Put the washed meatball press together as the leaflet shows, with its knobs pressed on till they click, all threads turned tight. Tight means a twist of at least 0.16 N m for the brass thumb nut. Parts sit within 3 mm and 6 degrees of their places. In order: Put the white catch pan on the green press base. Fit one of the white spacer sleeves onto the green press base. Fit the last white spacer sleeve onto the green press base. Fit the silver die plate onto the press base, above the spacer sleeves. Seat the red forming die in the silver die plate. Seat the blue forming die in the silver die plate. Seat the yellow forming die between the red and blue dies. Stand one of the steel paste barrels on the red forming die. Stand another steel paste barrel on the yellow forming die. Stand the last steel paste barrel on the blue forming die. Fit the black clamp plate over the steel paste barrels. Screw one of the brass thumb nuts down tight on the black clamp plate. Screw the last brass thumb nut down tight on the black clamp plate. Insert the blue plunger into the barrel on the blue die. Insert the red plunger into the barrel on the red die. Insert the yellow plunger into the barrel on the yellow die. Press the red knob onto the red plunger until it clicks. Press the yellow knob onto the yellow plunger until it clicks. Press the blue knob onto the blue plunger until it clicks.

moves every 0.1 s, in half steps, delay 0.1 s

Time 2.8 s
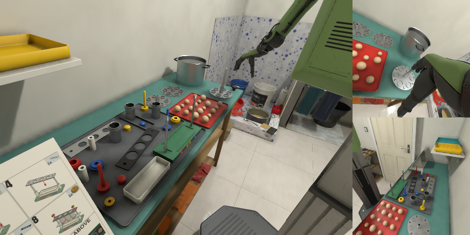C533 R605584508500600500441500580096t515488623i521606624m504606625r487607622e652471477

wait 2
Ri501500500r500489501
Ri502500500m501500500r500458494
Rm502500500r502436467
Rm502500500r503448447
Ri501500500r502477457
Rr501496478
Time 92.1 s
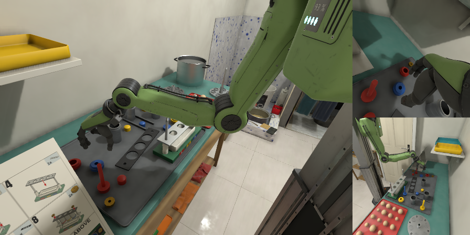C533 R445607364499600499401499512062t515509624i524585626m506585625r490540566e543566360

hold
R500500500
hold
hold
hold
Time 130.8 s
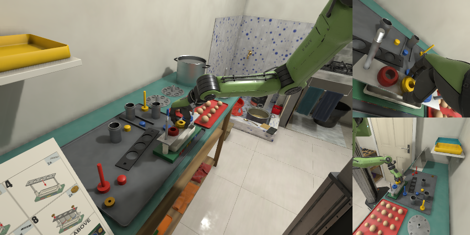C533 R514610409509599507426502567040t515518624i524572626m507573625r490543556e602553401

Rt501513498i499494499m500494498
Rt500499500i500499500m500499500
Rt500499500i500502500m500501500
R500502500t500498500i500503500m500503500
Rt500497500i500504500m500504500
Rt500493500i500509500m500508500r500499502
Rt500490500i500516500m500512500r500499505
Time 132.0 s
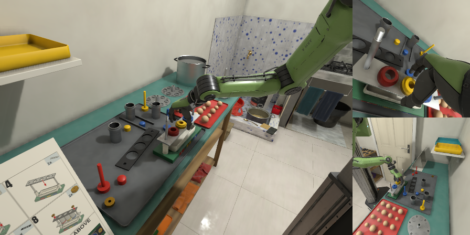C533 R514610409509599507426502567068t515506625i524588625m506588626r490541564e601553400

R500492500500502500500
R500480500500508500500
R500468500500516500500
R500458500500524500500
R492454506500530500500
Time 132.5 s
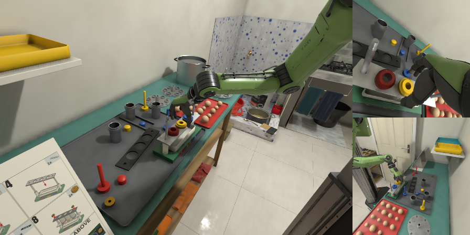C533 R514606409510599506432502573068t515505625i524588626m506588626r490541566e601553401

R483454517501534502500
R466468535501534502500
R449488560502532503500
R435504579503528505500
R435510589502522506500
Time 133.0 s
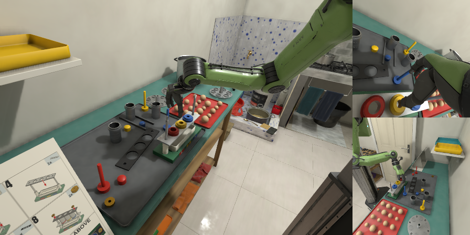C533 R506598418509599504456500590068t515505625i524588626m506588626r490541566e589553402

R437512592502522506500
R441510594500522507500
R447508595501522509500
R454506595498522508500
R464506588498522508500
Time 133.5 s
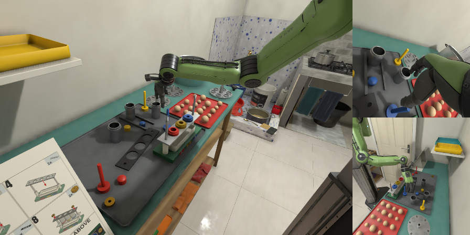C533 R490602441504600503475498597068t515506625i524588626m506588626r490541566e570549402

R473508577496520508500
R484516555497510507500
R493526529501498504500
R501528509501492502500
hold
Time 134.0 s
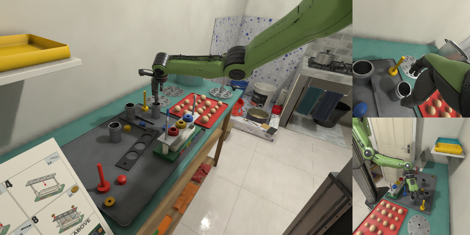C533 R484606455500600500484500599068t515506625i524588626m506588626r490541566e557543403

hold
R500500500
hold
hold
R500514500500494500500
R501528502500490500500
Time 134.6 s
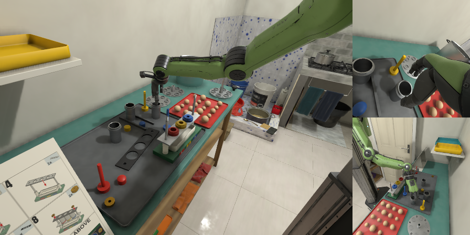C533 R484607455500600500482500598068t515506625i524588626m506588626r490541566e557543402

R501536502500486500500
R500534500500486500500
R502528499500488500500
R502520499500492500500
R502512499
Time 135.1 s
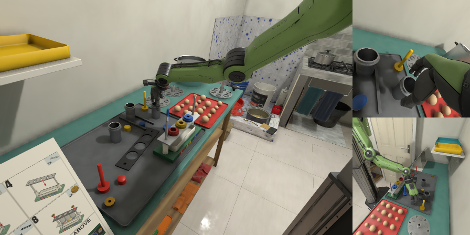C533 R485616455500600500471500596068t515506625i524588626m506588626r490541566e556544401

R499504498
hold
hold
Rt500503500i500497500m500496500
Rt500504500i500496500m500495500
Rt500504500m500495500
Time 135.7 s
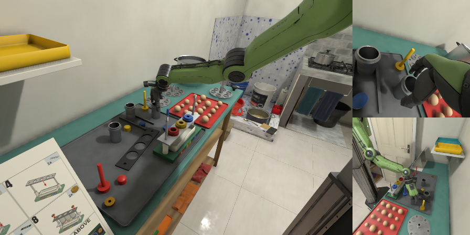C533 R484617455500600500470500595065t515507625i524587626m506586626r490541566e555544400

Rt500504500i500496500m500495500
Rt500504500i500496500m500495500
Rt500504500i500496500m500494500
Rt500504500i500495500m500494500
Rt500504500i500495500m500498500
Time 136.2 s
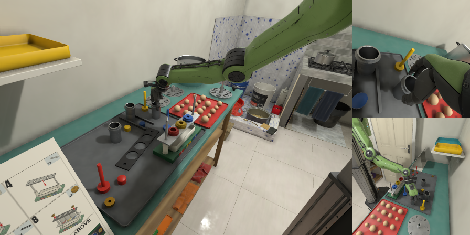C533 R485617455500600500470500595052t515513625i524581626m506579626r490541566e555544400

Rt500499500i500495500m500500499
Ri500494500
Rt500504499i500498499m500496499
Rt501513499i499496499m500493499r500500498
Rt501520497i499493498m500490498r500500497
Rt501520497i499492499
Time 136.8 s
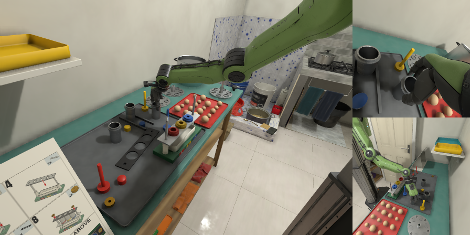C533 R485617455500600500470500595048t515513624i524576625m506577625r490541565e555544400

Rt501520497i499490499m500490498r500500497
Rm500489498r500500497
hold
Rr500500497
hold
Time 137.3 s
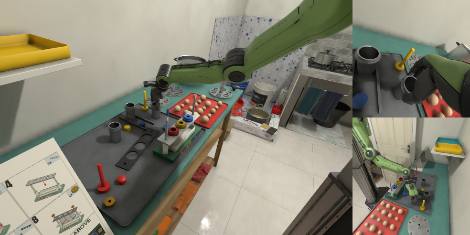C533 R485617455500600500470500595046t516514624i524575626m506576625r490541560e556544400

R500498500
R500484500500506500500i499492498m500490497r500501498
R499466498500510500500
R495450479501508502500
R494444453503500501500r500501499
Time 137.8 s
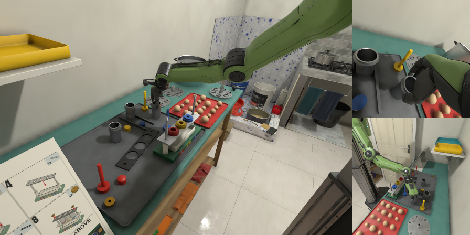C533 R485614455500600500474500597046t516514624i524575625m506576625r490541557e556544401

R497448425502490499500
R501452407502482499500
R511458396502478499500
R518458395500478500500
R528460396500480500500
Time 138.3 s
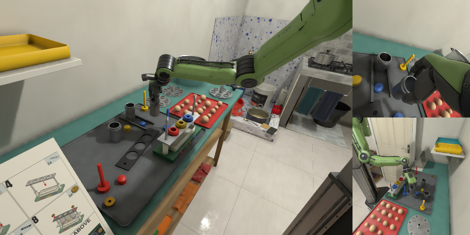C533 R485601437500600503465498594046t516514624i524575625m506576625r490542556e568550401

R534460398499480498500
R542460403499482498500
R547460407497482499500
R551460412497484499500
R550462422497484499500t500520497i499492499r499501499
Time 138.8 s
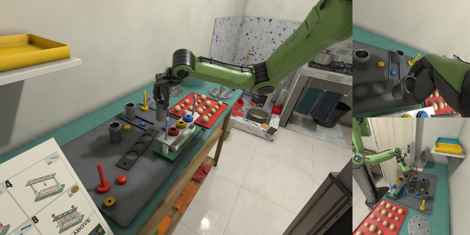C533 R495591412500600502450498586046t516514624i524575625m506576625r490542556e581554400

R547470431497486499500
R542480444497486499500
R527502465497486499500
R510522483499488498500
R503524493499492498500
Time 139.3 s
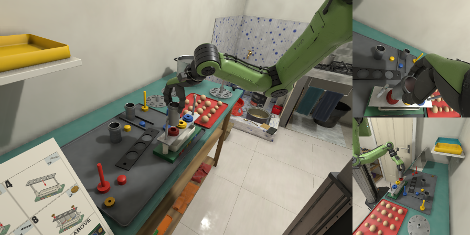C533 R506584397499600501439499579046t515514625i524575625m506576625r489543555e591555398

hold
hold
hold
hold
R499502498500496500500
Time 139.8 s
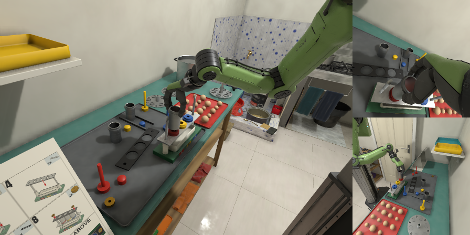C533 R507588397500600500436500577046t515514625i524575625m506576625r489543555e593556398

R498506497502492499500
R498510497502490496500
R498510497501490497500
R498510497502492499500
R501510497500494500500
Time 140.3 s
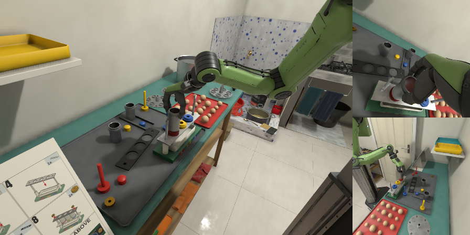C533 R506590396501600501432500573046t515514625i524575625m506576625r489543555e593556397

R502510499500494500500
R502510499
R499506498500496500500
R499502498
R499500498500500500500
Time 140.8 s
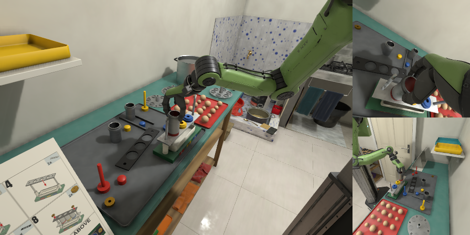C533 R506593396502600502428500570046t515514625i524575625m506576625r489543555e595556396

hold
Rt499517497i499493499m500491497
Rt500507499i500497500m500496499
Rt500499500i500501500m500501500
Rt501498500i500502500m500502500
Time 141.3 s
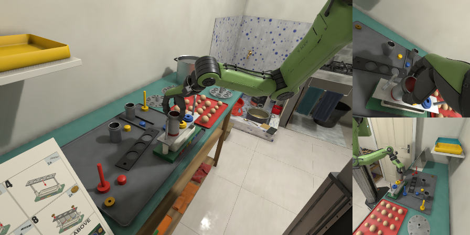C533 R506593396502600502428500570047t515514624i524575625m506576625r489543555e595556396

Rt500497500i500503500m500503500
Rt500497500i500504500m500504500
Rt500492500i500510500m500510500r500498504
Rt500494500r501497506
Rt500497500m500506500r501498507
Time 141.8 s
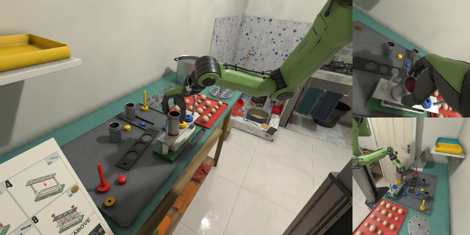C533 R506593396502600502428500570062t515507625i524584626m506584625r489542557e595556396

Rr500499506
Rr500500505
hold
hold
R500486500500504500500
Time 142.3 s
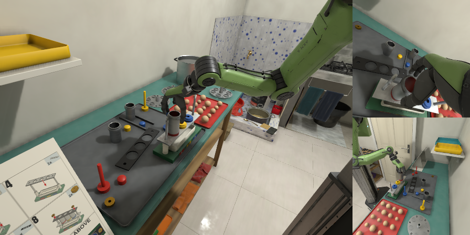C533 R506593396502600502428500570067t515506624i524587625m506588625r490541566e595556396

R500468500500510500500
R491454504500516500500
R477450509500518500500
R449472518
R422504527500502500500
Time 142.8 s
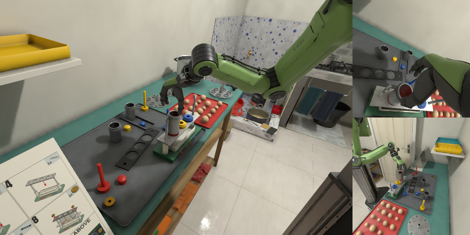C533 R503583397501600502436499577067t515506624i524587625m506588625r490541566e589556397

R405528531499494498500
R401536532500490500500
R401538529498488501500
R403538525499486503500
R403538521499484503500
